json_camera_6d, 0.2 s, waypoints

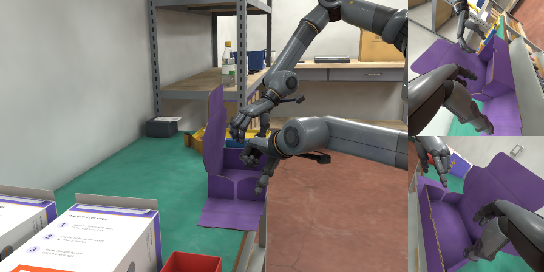R 145 10 1154, -19 97 17, -85 -7 -52, 60, tips 16 9 123, 27 85 125, 6 85 124, -16 85 121. L 120 99 931, -42 80 44, 18 55 -82, 67, tips 17 10 123, 29 -104 124, 6 -43 74, -13 -40 66. Base. Camera 1199, -3 -96 -27
{"right": {"position": [0.145, 0.010, 1.154], "rotation": [0.494, 0.241, -0.836, -0.850, -0.072, -0.522], "gripper": 0.060, "thumb": [0.016, 0.009, 0.123], "index": [0.027, 0.085, 0.125], "middle": [0.006, 0.085, 0.124], "ring": [-0.016, 0.085, 0.121]}, "left": {"position": [0.120, 0.099, 0.931], "rotation": [0.890, 0.263, 0.372, 0.180, 0.546, -0.818], "gripper": 0.067, "thumb": [0.017, 0.010, 0.123], "index": [0.029, -0.104, 0.124], "middle": [0.006, -0.043, 0.074], "ring": [-0.013, -0.040, 0.066]}, "base": [0.000, 0.000, 0.000]}

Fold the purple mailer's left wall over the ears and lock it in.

{"right": {"position": [0.141, 0.007, 1.148], "rotation": [0.350, 0.256, -0.901, -0.907, -0.148, -0.395], "gripper": 0.060, "thumb": [0.016, 0.009, 0.123], "index": [0.027, 0.085, 0.125], "middle": [0.006, 0.085, 0.124], "ring": [-0.016, 0.085, 0.121]}, "left": {"position": [0.137, 0.103, 0.907], "rotation": [0.894, 0.146, 0.424, 0.265, 0.591, -0.762], "gripper": 0.071, "thumb": [0.017, 0.013, 0.122], "index": [0.028, -0.106, 0.124], "middle": [0.006, -0.044, 0.075], "ring": [-0.013, -0.040, 0.066]}, "base": [0.000, 0.000, 0.000]}
